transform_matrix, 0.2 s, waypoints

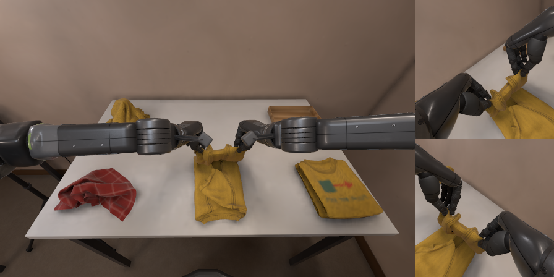R 486 -100 922, 10 25 -96, 95 27 17, 0, tips 16 36 125, 21 52 126, 1 50 126, -12 47 122, -28 49 110. L 481 22 922, 11 -25 -96, -96 24 -17, 0, tips 16 -39 125, 22 -53 126, 3 -52 126, -13 -47 122, -27 -49 109. Base. Head 0 42. Camera 111 0 1348, 69 0 -72, 0 -100 0
right matrix: -0.297 0.949 0.103 0.486 0.932 0.265 0.246 -0.100 0.206 0.169 -0.964 0.922; gripper: 0.000; thumb: 0.016 0.036 0.125; index: 0.021 0.052 0.126; middle: 0.001 0.050 0.126; ring: -0.012 0.047 0.122; little: -0.028 0.049 0.110
left matrix: -0.275 -0.956 0.106 0.481 -0.938 0.243 -0.246 0.022 0.210 -0.167 -0.963 0.922; gripper: 0.000; thumb: 0.016 -0.039 0.125; index: 0.022 -0.053 0.126; middle: 0.003 -0.052 0.126; ring: -0.013 -0.047 0.122; little: -0.027 -0.049 0.109
base: 0.000 0.000 0.000
head: 0.000 0.732

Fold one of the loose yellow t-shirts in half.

right matrix: -0.300 0.947 0.118 0.458 0.932 0.264 0.250 -0.100 0.205 0.185 -0.961 0.909; thumb: 0.021 0.080 0.100; index: 0.019 0.026 0.113; middle: 0.005 0.039 0.119; ring: -0.012 0.048 0.122; little: -0.028 0.050 0.110
left matrix: -0.280 -0.952 0.123 0.452 -0.938 0.244 -0.246 0.022 0.204 -0.185 -0.961 0.909; thumb: 0.021 -0.081 0.099; index: 0.018 -0.026 0.113; middle: 0.005 -0.039 0.119; little: -0.027 -0.050 0.109
head: -0.003 0.731
